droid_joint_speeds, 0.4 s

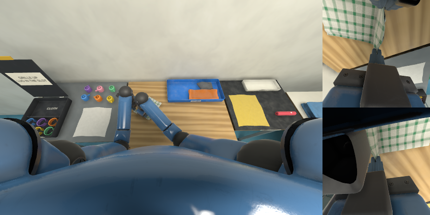R joints -44 19 87 3 -106 -11, 407 118 884, -3 3 -100, 83 -56 -5, 3. L joints -1 5 105 -2 -109 -124, 467 215 883, 3 3 -100, -82 57 -1, 2. Torso joints 722. Base. Head 0 63. Camera 93 1 1627, 45 0 -89, 0 -100 0

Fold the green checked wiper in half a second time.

[0.53, 0.27, -0.36, 0.31, -0.08, -0.49, 1.00, -0.31, 0.67, -0.86, -0.16, -0.11, 0.32, 1.00, 0.000, 0.000, 0.000, 0.000, 0.00, 0.00]
